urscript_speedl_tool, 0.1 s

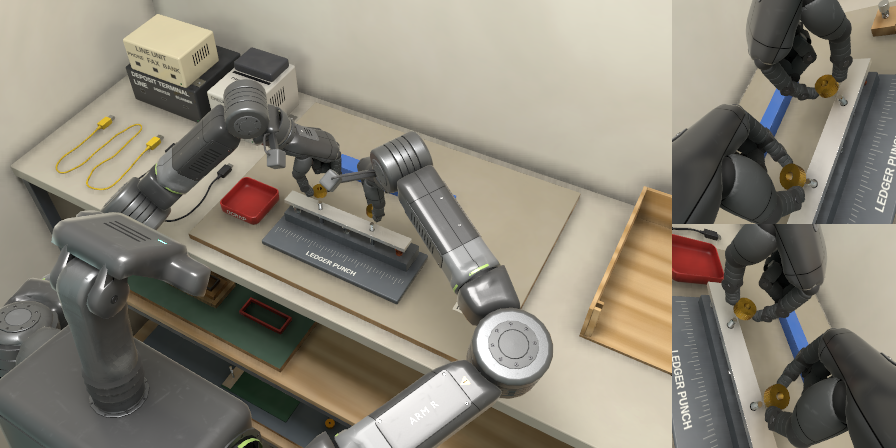R 17 875 831, 0 100 0, -23 0 97, 10, tips 15 29 124, 15 64 125, 7 45 62, -10 42 56, -22 41 51. L -74 876 888, 0 100 0, -95 0 -31, 12, tips 15 -25 124, 16 -60 126, 7 -44 63, -10 -41 57, -22 -41 52. Base. Camera 1876, -4 74 67, 100 6 0

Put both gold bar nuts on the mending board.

speedl(in_tool([-0.158, 0.149, 0.046, 0.00, 0.00, 0.00]), a=5) # right
rq_move(255) # right
set_thumb([0.000, 0.000, 0.000]) # right
set_index([0.000, 0.000, 0.000]) # right
set_middle([0.000, 0.000, 0.000]) # right
set_ring([0.000, 0.000, 0.000]) # right
set_little([0.000, 0.000, 0.000]) # right
speedl(in_tool([-0.141, -0.160, 0.050, 0.00, 0.00, 0.00]), a=5) # left
rq_move(255) # left
set_thumb([0.000, 0.000, 0.000]) # left
set_index([0.000, 0.000, 0.000]) # left
set_middle([0.000, 0.000, 0.000]) # left
set_ring([0.000, 0.000, 0.000]) # left
set_little([0.000, 0.000, 0.000]) # left
set_base([0.000, 0.000, 0.00])
